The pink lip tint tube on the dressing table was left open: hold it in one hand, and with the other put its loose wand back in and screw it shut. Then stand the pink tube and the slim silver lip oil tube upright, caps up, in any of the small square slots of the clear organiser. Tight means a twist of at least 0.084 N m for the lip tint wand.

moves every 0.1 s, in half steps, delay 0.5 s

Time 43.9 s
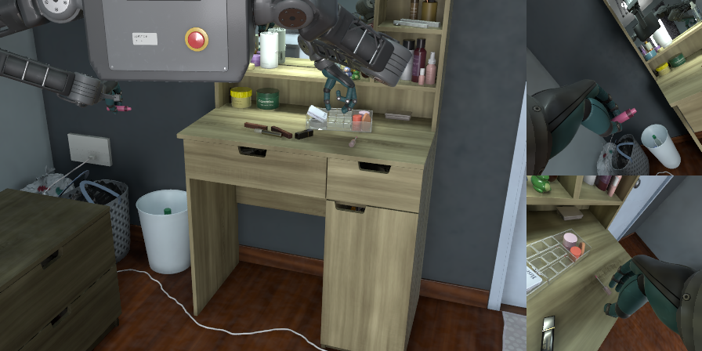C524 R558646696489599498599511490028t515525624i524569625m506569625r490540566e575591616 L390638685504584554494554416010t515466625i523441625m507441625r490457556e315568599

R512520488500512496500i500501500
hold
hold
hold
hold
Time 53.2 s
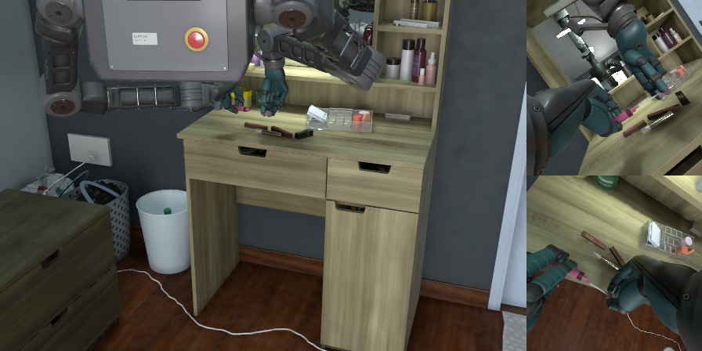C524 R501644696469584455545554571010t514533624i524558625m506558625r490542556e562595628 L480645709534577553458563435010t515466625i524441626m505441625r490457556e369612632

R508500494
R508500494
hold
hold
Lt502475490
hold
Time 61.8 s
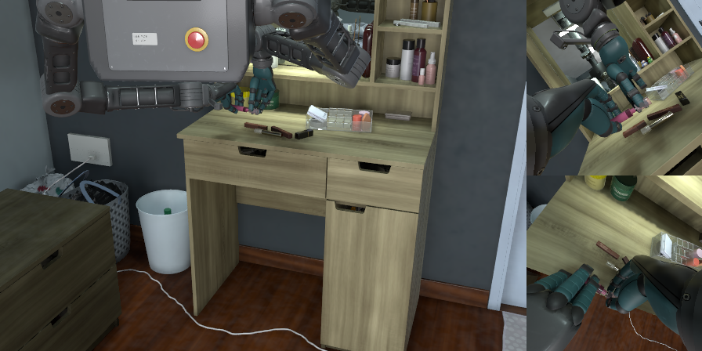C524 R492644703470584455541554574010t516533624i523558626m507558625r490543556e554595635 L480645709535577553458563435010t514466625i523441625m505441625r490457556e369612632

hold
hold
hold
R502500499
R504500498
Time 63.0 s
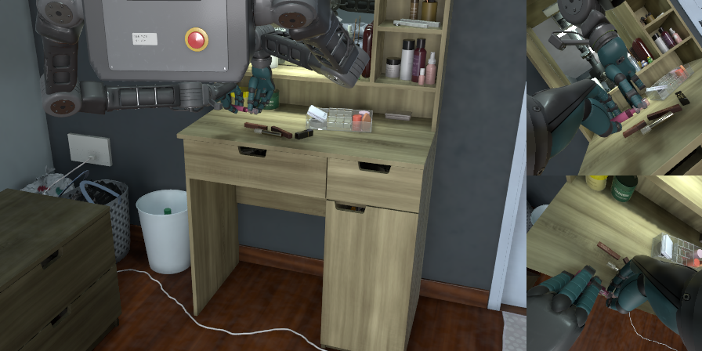C524 R491644703470584455541554574010t515533624i523558626m506558625r490543556e553595635 L480645709535577553458563435010t514466625i523441625m505441625r490457556e369612632

hold
R498498501
hold
hold
hold
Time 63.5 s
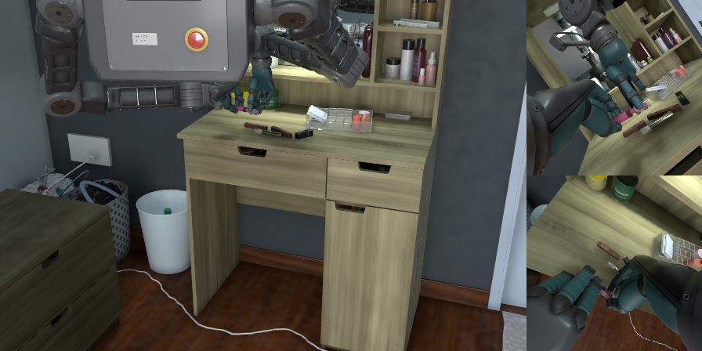C524 R491645703470584455541554574010t515533624i523558626m506558625r490543556e553595635 L480645709535577553458563435010t514466625i523441625m505441625r490457556e369612632

R498500501
hold
R498498501
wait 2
R500498500
hold
R498498501
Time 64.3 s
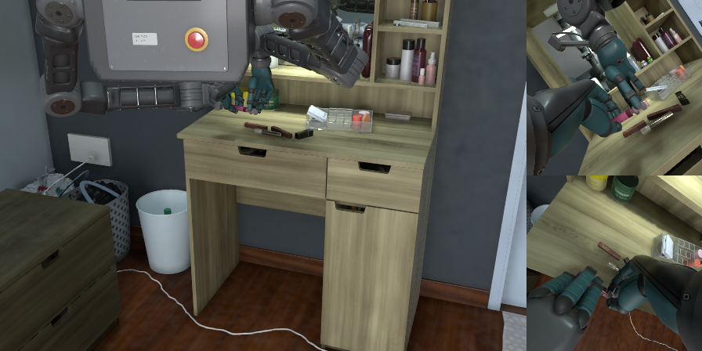C524 R491645703470584455541554574010t515533624i523558626m506558625r490543556e553595635 L480645709535577553458563435010t514466625i523441625m505441625r490457556e369612632

hold
R498500501
R498502501
hold
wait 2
R498500501
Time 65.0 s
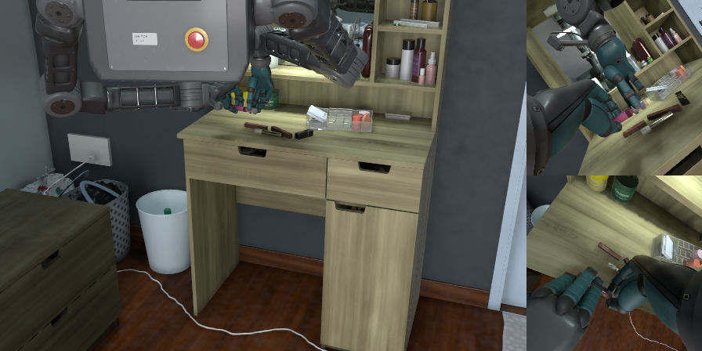C524 R491644703470584455541554574010t515533624i523558626m506558625r490543556e553595635 L480645709535577553458563435010t514466625i523441625m505441625r490457556e369612632

R497500504
R495500504
R495500503
hold
hold
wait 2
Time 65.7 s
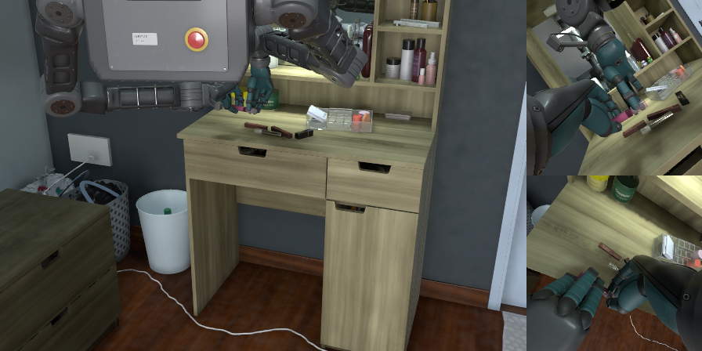C524 R490645704470584455541554574010t515533624i523558626m506558625r490543556e552595636 L480645709535577553458563435010t514466625i523441625m505441625r490457556e369612632

R500498500t501513496i499492497m499493497
Rt500505499i500497499m500498499
Rt500499500i500501500m500501500
Rt500497500i500503500m500503500
Rt500495500i499505500m500505500
Rt500492499i500510499m500510499r500498504
Rt500495500i500507500m500508500r500499505
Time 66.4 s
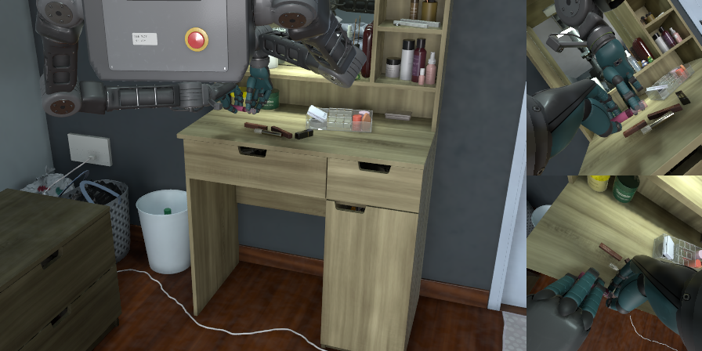C524 R490644704470584455541554574011t515532625i523559626m506558625r490543556e552595636 L480645709535577553458563435010t514466625i523441625m505441625r490457556e369612632

Rt500498500i501504500r500499505
Rm500501500r500499506
hold
Rr500499504
hold
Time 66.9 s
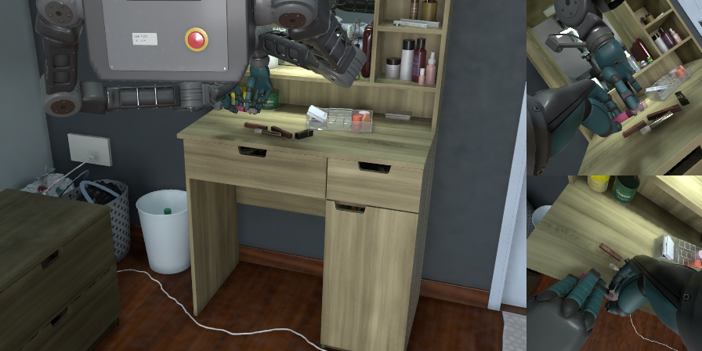C524 R490644704470584455541554574028t515525624i523568625m506568625r490542559e552595636 L480645708535577553458563435010t514466625i523441625m505441625r490457556e369612632

hold
R514500491
R529500482
R546500472
R552498469502496508500 L499498498500496500500
R533490480511486532500 L488490494501488497500
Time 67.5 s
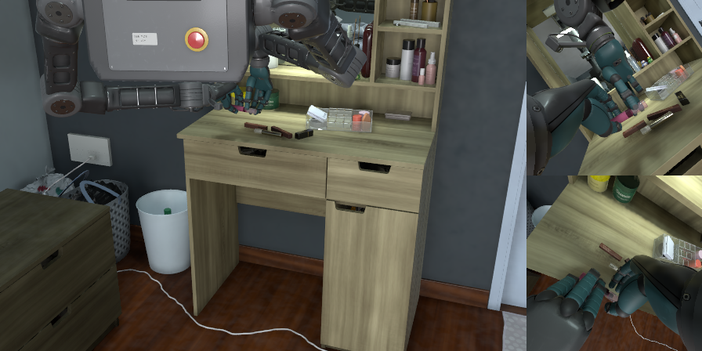C524 R490644704470584455541554574029t515525625i524569626m506569625r490540566e552595636 L480645709535577553458563435010t514466625i523441625m505441625r490457556e369612632

R506484493523474558500t500497500i500503500m500503501 L481482489501482493500
R488478499532468573500 L475478485501476493500
R485476501539470574500m500502500 L475476485501476493500
R486476504546474574500 L476476487503476492500
R485476505549478572500 L477478489502476490500
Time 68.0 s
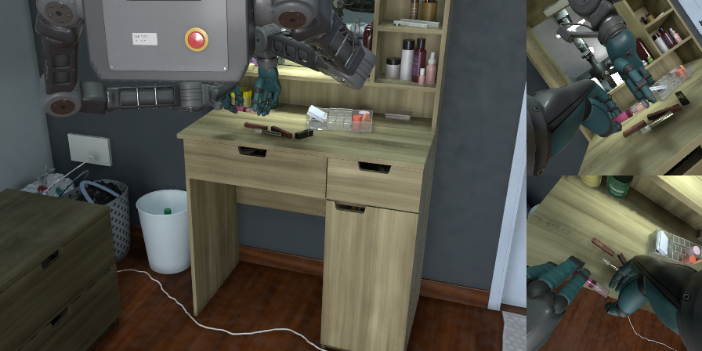C524 R498644699468584455537554575029t515525625i524569626m506569625r490540566e562595627 L480645709534577554459563434010t514466625i523441625m505441625r490457556e369613631

R482478504555482569500 L478478486502474490500
R481478502558486566500 L478476486501474493500
R479480503563492563500 L480476485501474493500
R478480506567494561500 L479476488501476493500
R476480505570496555500 L478476486503476492500
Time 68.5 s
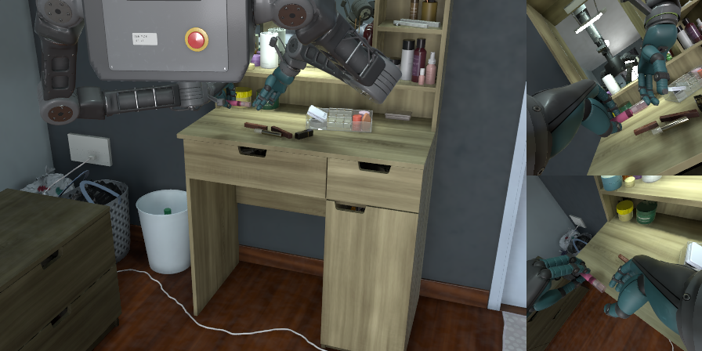C524 R495637699432565466487534593034t515522625i524572626m506571625r490540566e570602609 L474639705528574561477567429010t514466625i523441625m505441625r490457556e369617624

R474478506571498548500 L478476486503474492500
R474476506566494533500 L483478488501476493500
R478476506559490517500 L487482491501480493500
R484478508545490505500 L488484494502484495500
R489486505532494503500 L491490495501488497500
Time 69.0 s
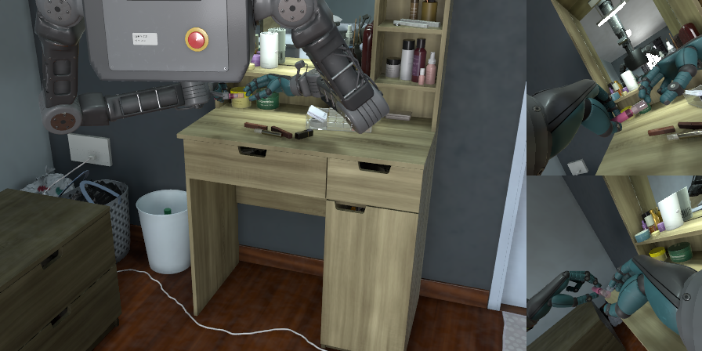C524 R490630701407534485474471592034t515522625i524572626m506571625r490540566e552618598 L468633702519572566498568427010t514466625i523441625m505441625r490457556e372620618

R491494500516496501500
L499498498
R500500500
hold
hold
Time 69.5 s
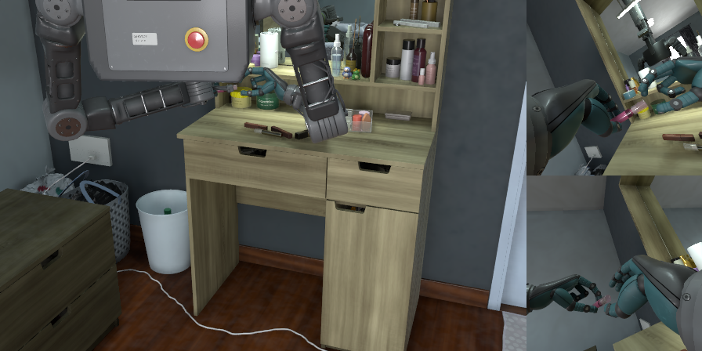C524 R485624702402520492480427565034t515522625i524572626m506571625r490540566e537622606 L463628700512570570515569429010t514466625i523441625m505441625r490457556e376623614

R496502495501502502500
R491504491501506506500t500502500i500499500
R482506491t501507499i500496499m500498499r500500499
R475506494t500504500i500495500m500496500r500500501
R473504499t500506499i500497500m500498500r500500499e498500501 L500500500
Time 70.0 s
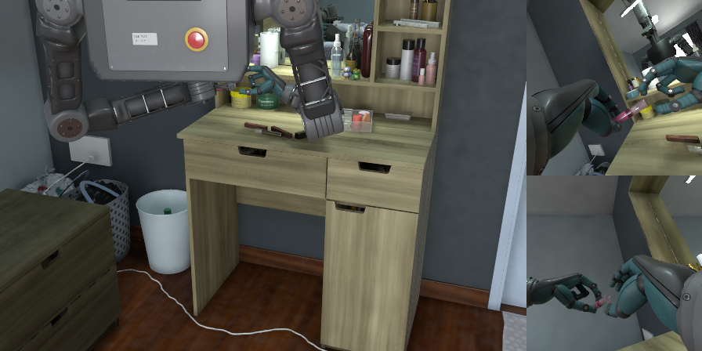C524 R484624702402520492479424561034t515522625i524572626m506571625r490540566e537621606 L463628699510570570516569429010t514466625i523441625m505441625r490457556e376623614

R478504499t500502500i500497500m500497500r500500501e504498500
R484504499t500502500m500499500
R486502498t501508498i500495499m500496499r500500499
Rt500501500i500499500m500499500r500500499
R496500500t500507498i499496499m500496499r500500498
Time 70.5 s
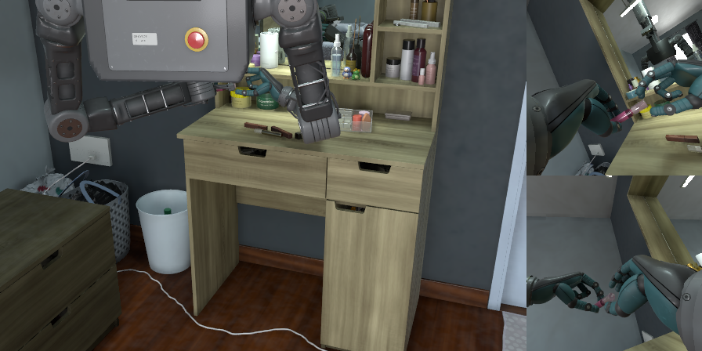C524 R480625701402517495483423561026t515527624i524568625m506569625r490540566e534623604 L463628699510570570516569429010t514466625i523441625m505441625r490457556e376623614

Rt499498500i500500501m500500501r500500501
Rt500504499i500497499m500498499r500500499
Rt501510497i500495498m500495498r500500497
Rt502516495i499492497m500492497r500500497
Rt501513496m500494498r500500497 Lt502475490
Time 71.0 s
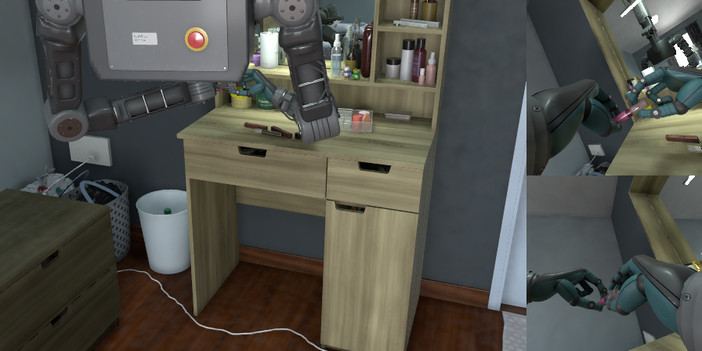C524 R476625701402517494483423561017t516532623i524564625m506565625r490540565e534623604 L463628699510570570516569429010t514466625i523441625m505441625r490457556e376623614

Rm500494498r500500497
Rt501512496i499494499
Rm500493498r500501497
Rr500501497
Rt501513495i499493498m500492497
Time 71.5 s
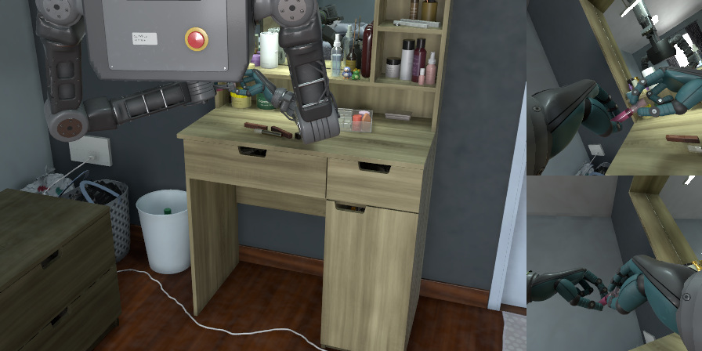C524 R476625701402517494483423561008t516538622i523559624m506562624r490540562e534623604 L463628699510570570516569429010t515466625i523441625m505441625r490457556e376623614

hold
Rt501514495r500501499
hold
hold
R500500500477504498500
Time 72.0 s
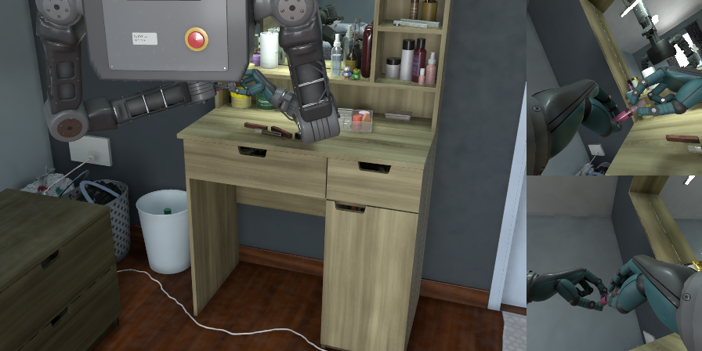C524 R477625701402517495483423561007t516538622i523559624m506561624r490541558e534623604 L463628699510570570516569429010t515466625i523441625m505441625r490457556e376623614

R500500500450508497500 Lt501475490
R502500499425514496500
R502500499413516494500e582484454
R501498502414518496500
R504496503423516496500e608450500
R502496504429514496500e614430526
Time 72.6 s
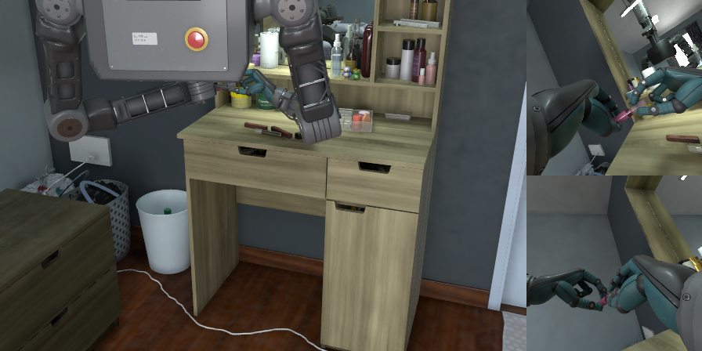C524 R476625701402517494484434573007t516537623i523558624m507561624r490542556e536623600 L463628699510570570516569429010t515466625i523441625m505441625r490457556e376623614

R502498504432512497500
R504498503435514498500
R503498501437514499500
R503498501435512498500
R504498503429512496500
